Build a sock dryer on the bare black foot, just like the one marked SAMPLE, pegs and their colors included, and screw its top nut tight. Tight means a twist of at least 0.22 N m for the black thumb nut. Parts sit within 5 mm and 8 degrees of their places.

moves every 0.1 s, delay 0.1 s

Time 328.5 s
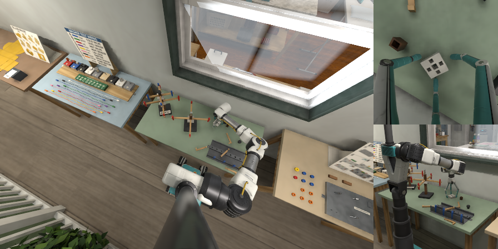C567 R574787373500600499402500519089t500449700i544526700m457525700e607688291

hold
Rt500503500i498498500m502498500
Rt500508500i493496500m507496500
R499499499t500512500i490494500m510494500
Rt500512500i490494500m510494500
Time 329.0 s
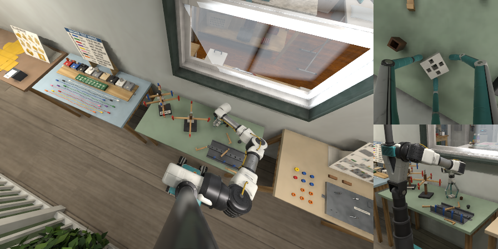C567 R574788373500600499402500519078t500455700i539523700m461522700e607689291

Rt500512500i490494500m510494500
Rt500502499i498499499m503498499
Rt500504498i495497498m508494498
Rt500508497i492495497m513489496
Rt500511498i490494498
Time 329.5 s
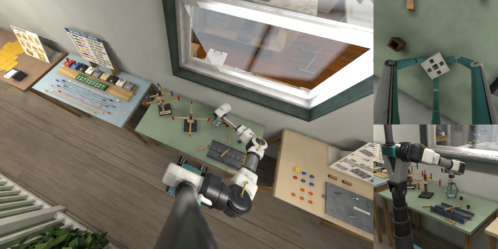C567 R575788373500600499402500519061t500462699i529517698m468520699e607689291

Ri492496499
hold
Rm511489498
hold
hold
R499493500
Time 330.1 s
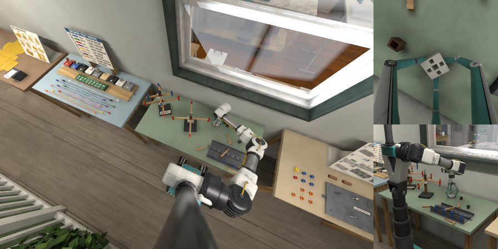C567 R575788373500600499402500519059t500462699i527516698m468520699e607689291

R498486500
R496473500500497499500i494496498m511488497
R492461501500492499500
R483447503500481500500
R474437504500470500500
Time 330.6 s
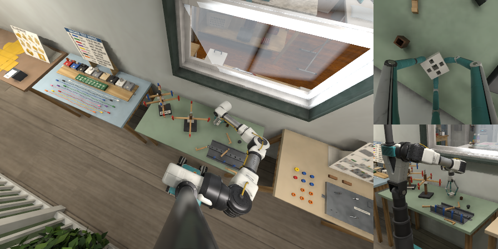C567 R573780373500600499401500515059t500462699i527516698m467519699e608686291

R467429506500461500500e501463515
R464427506500456500500e497460519
R462426507499454500500e493458520
R461426507499454500500
R461425507499454500500
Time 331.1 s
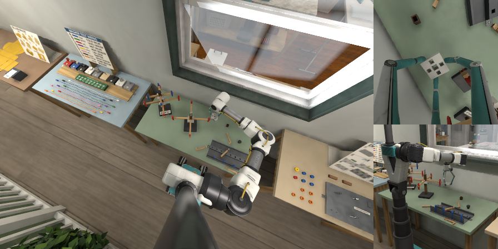C567 R561753376500600500407500463059t500462699i527516698m467519699e609672297

R461425506499454500500m511487497
R461425506500454500500
R461427505500454500500
R459433501500454501500
R455441495499454500500e478468515
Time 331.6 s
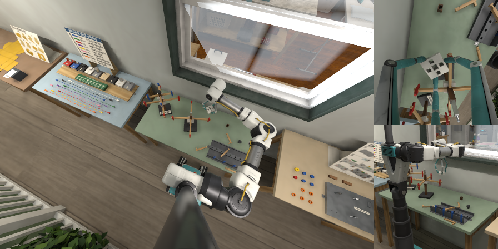C567 R548728378500600500441500420059t500462699i527516698m467519699e603658304

R451453486500454500500t500510499i496496499e480473513
R447464477500454500500e483480510
R441477467500454500500e485488508
R439486460500455500500
R441493459499459500500
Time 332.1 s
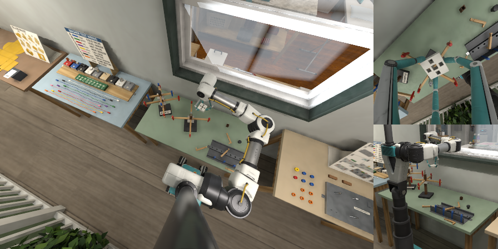C567 R527710371500600500505500400059t500461699i527516698m467518699e595648309

R448497462499464500500
R460499471499473500500
R473499479500482501500
R484499488500490501500
R491499493500495501500
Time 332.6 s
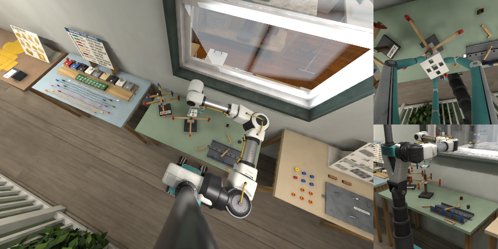C567 R511709359500600500544500410059t500461699i527516698m467518699e590647312

hold
Ri497497499
hold
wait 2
R498499504500499499500
R497500509
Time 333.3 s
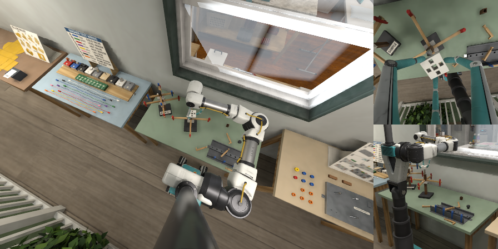C567 R510709358500600500547500412059t500461699i527516698m467518699e589648312

R495500517
R494501523500499499500
R494507521i498497500
R496513514
R497517507
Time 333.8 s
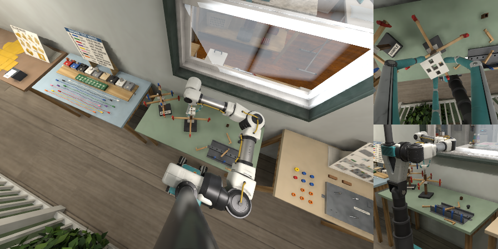C567 R509710364501600499548499412060t500461699i528515698m467518699e585648314

R499517502
R499515500
R499512499
R499509500
R499507499
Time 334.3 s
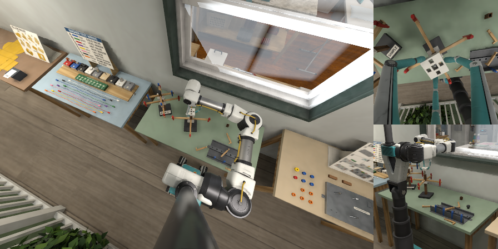C567 R509716365501600500548499412060t500461699i528515698m467518699e584651314

hold
R498502499
Ri497498499m512487496
hold
Rt499510498m511488497
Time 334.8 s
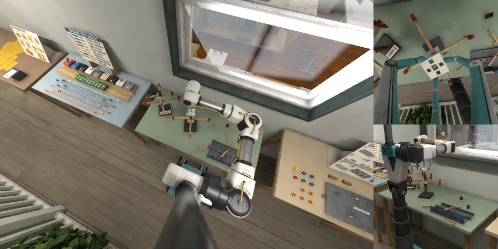C567 R509718365501600500548500412059t500461699i528515698m467518699e584652314

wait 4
R498500499
hold
hold
R498504499
R498510499
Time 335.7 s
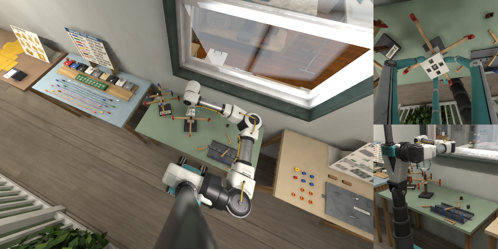C567 R508718365501600500548500412060t500461699i528515698m467518699e584652314

R498520499i496499499e498508501
R498527499
R498525499
R498519499
R498511499
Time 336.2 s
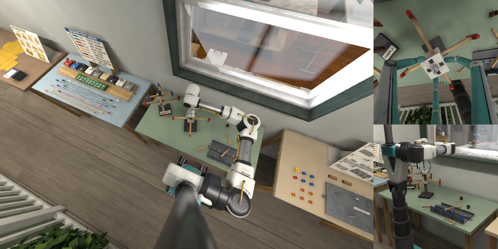C567 R508726365501600500548499412060t500461699i528515698m468519699e583655314

hold
hold
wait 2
Rt500505500i498500500m505494499
Rt500501500i500500501m500500501
Rt500499500i501500500m499500500
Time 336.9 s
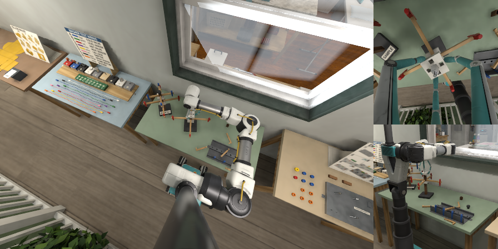C567 R508728366501600500548500412060t500461699i528515698m468519699e583657314

Rt500498500i501501500m498500500
Rt500498500i502501500m498500500
Rt500498500i502502500m497501500
Rt500494500i508505500m495503500
Rt500495500i508505500
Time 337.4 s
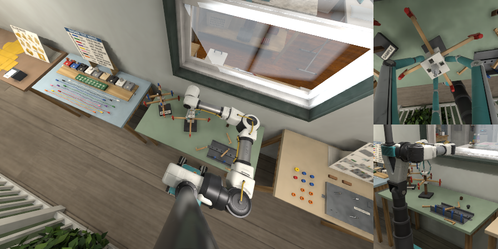C567 R508728365501600500548499412067t500458699i532517699m464520699e584657314

Rt500498500i506504501
hold
hold
Ri500501500
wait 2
R499493499
R499486499
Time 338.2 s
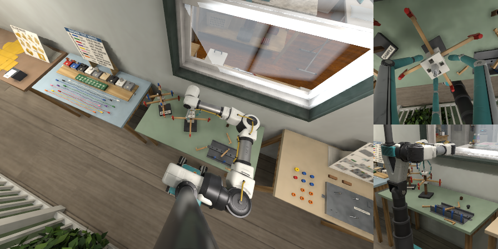C567 R508728365501600500548499412078t500454699i539523699m461522699e584657314

R498475500
R498466500
R498459500
R500458498499501500500t500503500i498498500m502499500
R507469491500509499500t500508500i493496500m507496500
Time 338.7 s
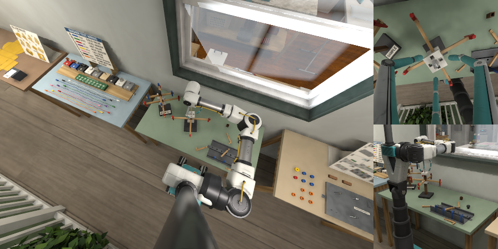C567 R508719366501600500548500412078t500454699i539523699m461522699e584653314

R516486482500520499500t500512500i490494500m510494500
R528509470500534500500t500512500i490494500m510494500e538505483
R537527461500545500500t500502500i497498500m503498500
R544539454500552500500t500506499i491495498m509495498
R547544451500556500500t500503500i497499500m503499500
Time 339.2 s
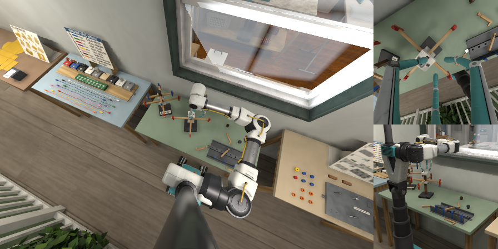C567 R518717357501600500514500401054t500467699i528516699m472516699e593651310

R547546450500557500500i495498499m504498499
R547546450500558500500i502501501m498501501
R547546450500558500500
R547546450500558500500
R547546450500558500500
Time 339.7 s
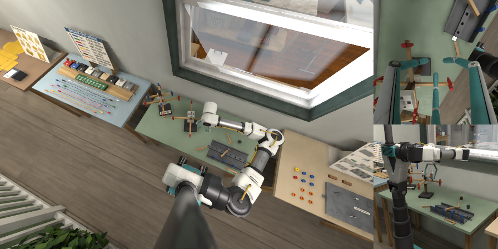C567 R536735339500600500442501419046t500471699i525515699m475515699e614662295

R547546451500558500500
R547546450500558500500
R547546450500558500500
R547546450500558500500e531522427
R547546450500557500500
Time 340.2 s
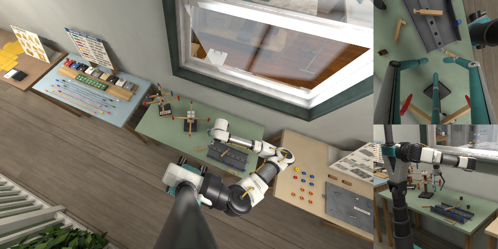C567 R553751322500600500403500476047t500471699i526515699m474515699e630675272

R547545451500557500500
R546545451500556500500
R543541455500552500500
R538536460500546499500
R528526470500534499500
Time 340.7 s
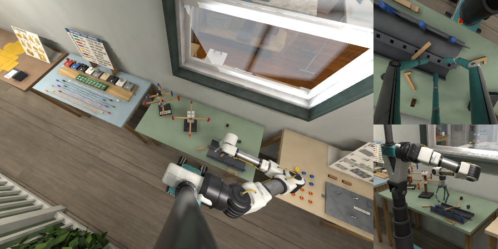C567 R573771303500600500416499555047t500471699i526515699m474515699e638682244

R519517480500523499500
R510509489500514500500
R505505494
hold
hold
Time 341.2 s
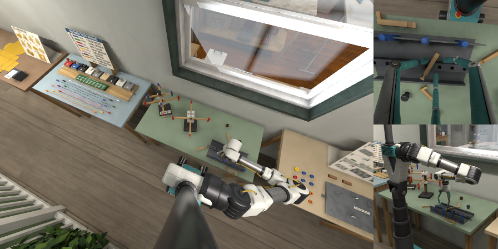C567 R580777297500600500434500575047t500471699i526515699m474515699e640682232

hold
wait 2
R501506499
R502513499
R502517499
R501515499501500499500
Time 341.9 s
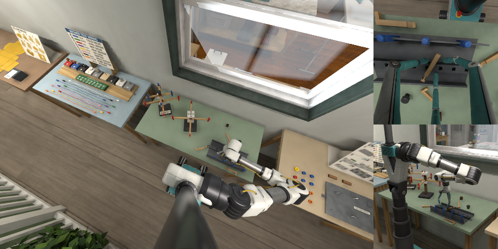C567 R580780296500600500434500576047t500471699i526515699m474515699e640682232

R500510500
hold
R499501499500500500500
Rt500502500i498499500m502499500
R499499500t500504500i496498500m504498500
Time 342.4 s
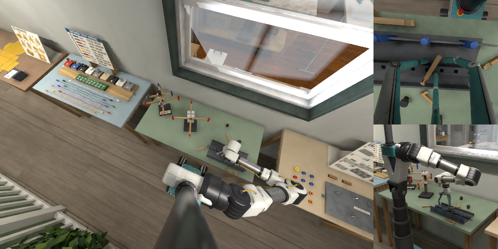C567 R581783296500600501435500576046t500471699i526515699m474515699e639684231

R499499500t500504500
Rt500504500i496498500m504498500
Rt500504500i496498500m504498500
Rt500504500i496498500m504498500
Rt500504500i496498500m504498500
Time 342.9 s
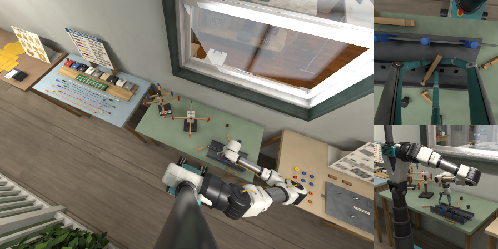C567 R581783296500600500435500576033t500478699i519511699m481511699e639684231

Rt500504500i496498500m504498500
Rt500504500i496497500m503498500
Rt500504500i496497500m503498500
Rt500504500i496498500m503498500
Rt500504500i496498500m503498500
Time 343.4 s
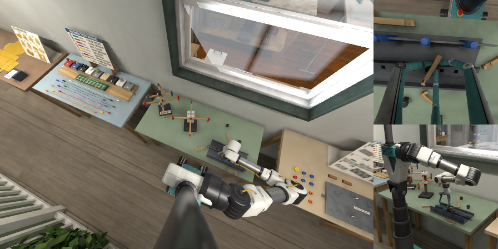C567 R581783296500600500435500576020t500484699i514508699m486509699e639684231

Rt500499500i500499500m504498500
Ri501500500m504497500
Rm504497500
Rm504497500
Rt500508498i490494497m508495497
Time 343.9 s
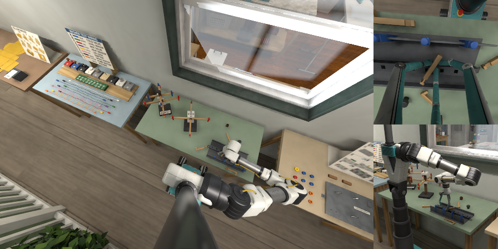C567 R581783296500600500435500576017t500482699i513508700m490506700e639684231

Rt500523491i472484487m525485487
Rt500536483i459476475m538476475
Rt500539481i464475476m537473474
Rt500536483i461474474m539473473
hold
